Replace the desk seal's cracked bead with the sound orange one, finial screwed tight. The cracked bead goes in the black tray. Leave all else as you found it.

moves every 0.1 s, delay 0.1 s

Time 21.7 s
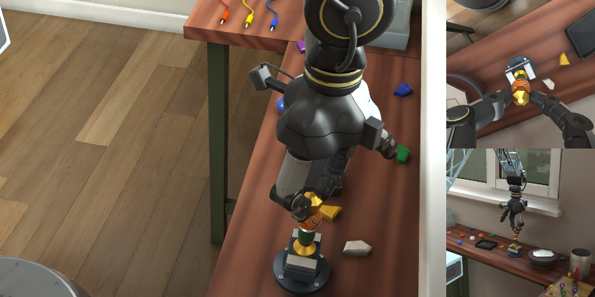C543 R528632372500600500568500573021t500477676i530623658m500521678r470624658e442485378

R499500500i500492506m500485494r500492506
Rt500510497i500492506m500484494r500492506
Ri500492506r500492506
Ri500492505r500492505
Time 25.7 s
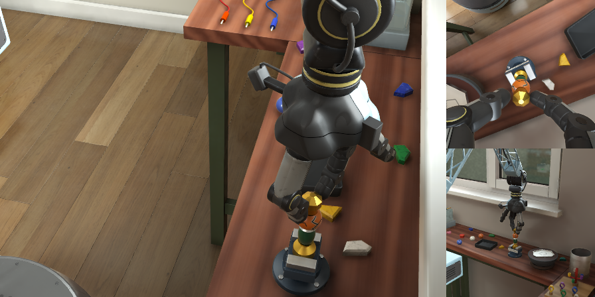C543 R528632372500600500569500573026t500473676i530624657m500523678r470621660e442485378

R500500500500483500500t500501500m500499500
R499500499500464500500t500503499i500498501m500495498r500503498
R499500499500454500500t500507497i500493506m500489495r500499501
R499500499500452500500t500510496i500493506m500483494r500494505
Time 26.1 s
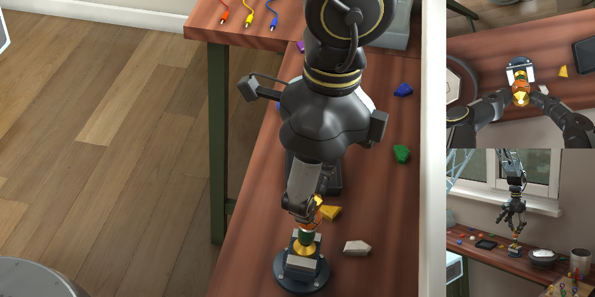C543 R528632372500600500538500592022t500476676i530623658m500522678r470622659e441485375

R500500499500452500500i500492506m500484494r500492506
R500499499500452500500t500509497i500492506r500491507
R500499499500452500500i500492506r500492506
R499499499500452500500i500492505r500492505
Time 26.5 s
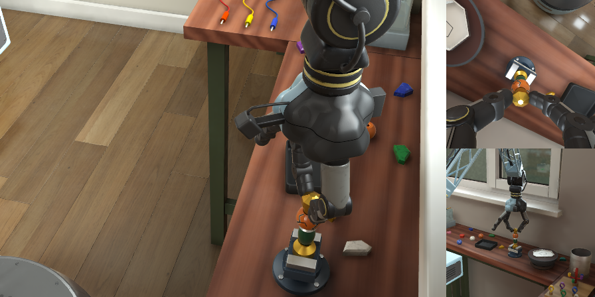C543 R528632372500600500466500594019t500478675i530614665m500520678r470614666e440487366

R499499499500453500500i500492505r500493505
R500499499500453500500i500492505r500496503
R500499499500452500500i500492505r500496503
R499499499500452500500i500492504r500500499
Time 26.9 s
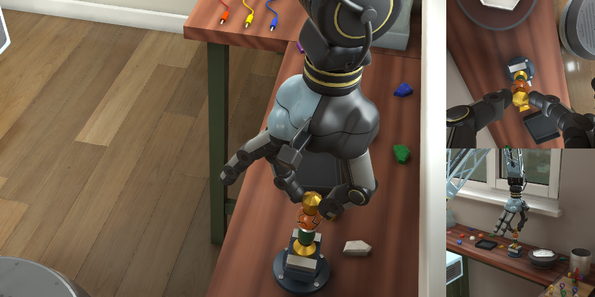C543 R528632372500600500408500539019t500478675i530603672m500520678r470607671e438491354

R499499499500453500500i500494503m500485495
R499499499500466500500t500504499i500499500m500493498r500502499
R499499499501485500500t500501500i500505498m500501500r500503498
R499499499500498500500t500499500
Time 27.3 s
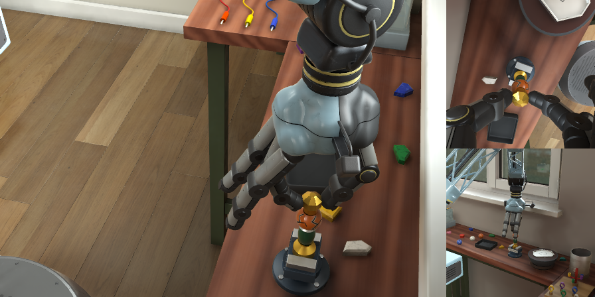C543 R528632372500600500400500491020t500477676i530599674m500520678r470603673e437494348

R500500499500502500500i500504498m500501500
R500500500500515500500t500500499m500501499
R500500500500534500500t500499499m500502499
R499500501500545500500t500497500m500504500
